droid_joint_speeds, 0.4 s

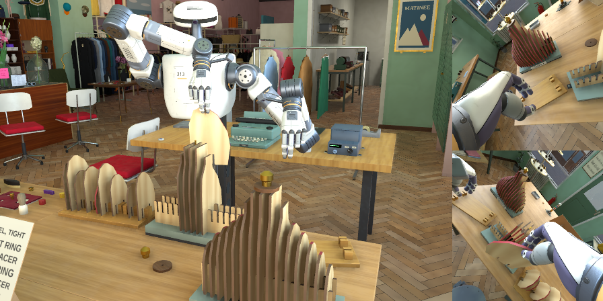R joints 129 -2 -99 111 86 -72 103, 379 144 419, -2 1 -100, 97 24 -1, 2, tips 15 41 124, 22 59 126, 4 57 125, -10 40 67, -22 39 60. L joints 4 43 26 125 44 -100 14, 440 440 293, 0 0 -100, -98 -17 0, 23, tips 15 -28 124, 23 -66 126, 6 -66 125, -10 -40 66, -21 -39 59. Torso joints 769. Base. Camera 1703 600 637, -93 -27 -26, -28 96 -1

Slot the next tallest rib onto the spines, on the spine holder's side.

[-0.53, -0.04, 0.21, -0.27, -0.23, 0.30, -1.18, 1.00, 0.000, 0.000, 0.000, 0.000, 0.000, 0.000, 0.000, 0.000, 0.000, 0.000, 0.000, 0.000, 0.000, 0.000, 0.000, 0.00, 0.00, 0.00, 0.00, 0.00, 0.00, 0.00, 0.76, 0.000, 0.000, 0.000, 0.000, 0.000, 0.000, 0.000, 0.000, 0.000, 0.000, 0.000, 0.000, 0.000, 0.000, 0.000, 0.000, 0.000, 0.000, 0.000]
